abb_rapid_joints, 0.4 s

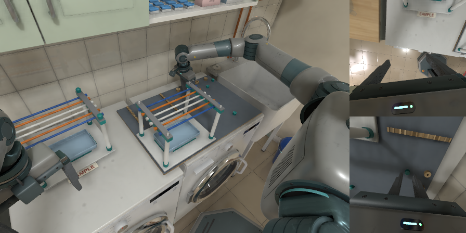R joints 87 44 -98 83 -99 92 -33, 661 -395 58, -8 -25 -97, 95 -31 0, 34. L joints 115 67 -102 107 -77 98 -140, 532 435 265, 0 0 -100, 0 -100 0, 128. Torso joints 728. Base. Camera 232 421 736, 37 -61 -70, -81 -58 7
T_ROB_R: MoveAbsJ [87.2,44.1,-98.4,82.8,-99.0,91.9,-32.5], vmax, fine, tool0;
T_ROB_R: g_MoveTo 34.0;
T_ROB_L: MoveAbsJ [115.3,67.0,-102.1,106.7,-77.4,97.9,-140.4], vmax, fine, tool0;
T_ROB_L: g_MoveTo 128.0;
Set_torso [728.2];
Set_base [0.0,0.0,0.0];

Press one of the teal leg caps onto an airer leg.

T_ROB_R: MoveAbsJ [84.8,43.6,-98.9,81.9,-100.3,89.7,-32.3], vmax, fine, tool0;
T_ROB_R: g_MoveTo 31.0;
Set_base [-0.1,-0.1,0.0];
